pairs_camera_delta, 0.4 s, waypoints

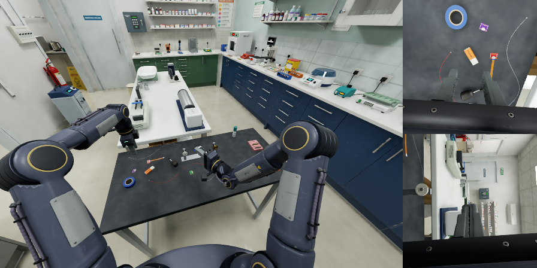R -21 81 689, -67 -47 57, -4 -75 -66, 0. L -348 81 701, 0 77 64, -31 -61 73, 38. Base. Camera 1541, 0 -77 -64

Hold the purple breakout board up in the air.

R: position x=-1 y=+1 z=+0 rotation rx=-0.9 ry=-0.5 rz=+0.5 | L: position x=-75 y=+28 z=+41 rotation rx=+0.2 ry=+5.3 rz=+4.2 | base forward=+0 left=+0 turn_left=+0.0
